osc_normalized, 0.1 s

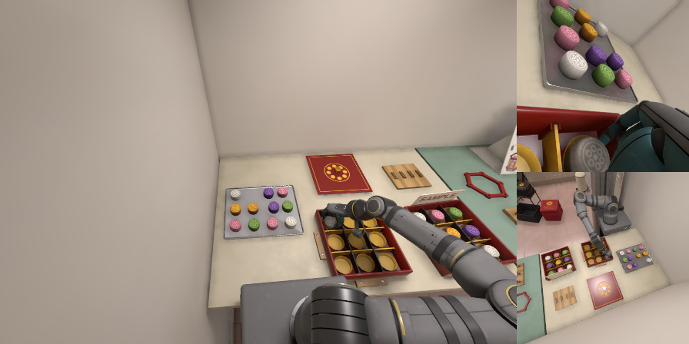R 386 -147 36, 0 0 -100, 76 65 0, 24, tips 13 14 104, 12 63 105, 5 37 55. Base. Head -5 48. Camera 18 151 733, 67 -5 -74, -8 -100 0

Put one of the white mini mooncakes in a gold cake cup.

[0.000, 0.000, 0.000, 0.000, 0.000, 0.000, 0.38, 0.000, 0.000, 0.000, -0.008, 0.007, 0.000, 0.000, 0.000, 0.000, 0.000, 0.000, 0.000, 0.000, 0.000]
